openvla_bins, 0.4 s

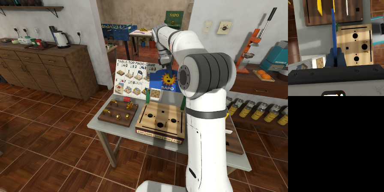R 155 -120 646, 35 79 51, -27 60 -75, 6. Base. Camera 603, 0 -77 -63

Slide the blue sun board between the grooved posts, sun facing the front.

125 131 127 128 128 128 1 128 128 128
